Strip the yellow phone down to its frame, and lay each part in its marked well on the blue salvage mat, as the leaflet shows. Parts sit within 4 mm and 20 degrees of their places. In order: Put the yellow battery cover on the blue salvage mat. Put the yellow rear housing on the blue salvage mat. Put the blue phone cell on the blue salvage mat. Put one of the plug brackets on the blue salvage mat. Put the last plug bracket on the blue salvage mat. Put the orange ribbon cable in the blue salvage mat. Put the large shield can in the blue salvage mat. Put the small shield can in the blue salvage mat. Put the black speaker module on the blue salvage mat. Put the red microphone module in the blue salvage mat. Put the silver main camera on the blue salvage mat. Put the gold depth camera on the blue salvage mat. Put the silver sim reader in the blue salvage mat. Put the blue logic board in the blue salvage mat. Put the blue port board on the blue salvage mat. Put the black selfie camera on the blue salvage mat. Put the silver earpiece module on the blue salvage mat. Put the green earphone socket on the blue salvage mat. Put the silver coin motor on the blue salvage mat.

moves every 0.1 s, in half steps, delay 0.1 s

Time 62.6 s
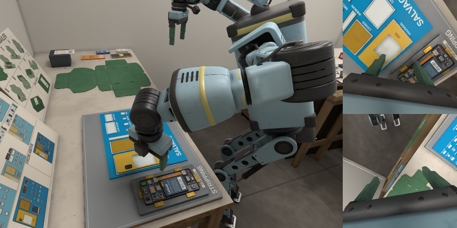C536 R512570492500600501457501410110e557528552 L493622352503598521583509446072e562539334

L527498474513464494500
L525498473513464494500
L525500473512464495500
L527500474512466495500
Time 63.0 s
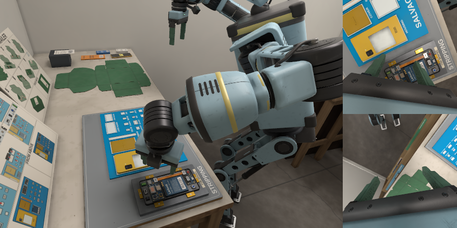C536 R512570492500600501457501410110e557528552 L499621346500595531595509472072e569537333

L527500472513464494500
L527502474513464494500
L526506475512466495500
L523508476512466495500
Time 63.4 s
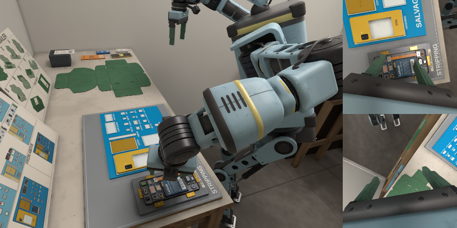C536 R512570492500600501457501410110e557528552 L505622341494592539600507499072e575536334

L519508479512468495500
L516510484512470495500
L510510490509472496500
L506510494507476495500
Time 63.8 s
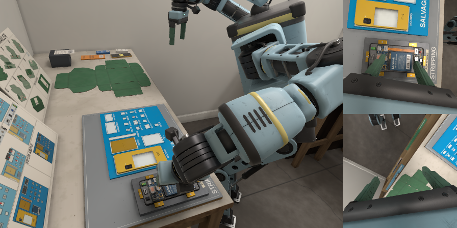C536 R512570492500600501457501410110e557528552 L509623337488589544598503521072e579536333

L501508498506482497500
L500504500
hold
hold
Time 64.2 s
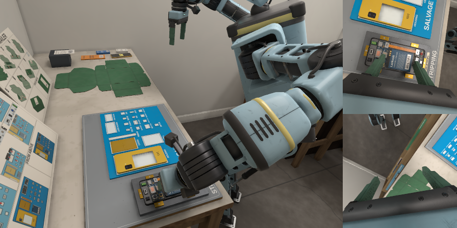C536 R512570492500600501457501410110e557528552 L509625336483587546594500534072e581537333

L502504501
L502510501499502497500
L502512501
L500512500
hold
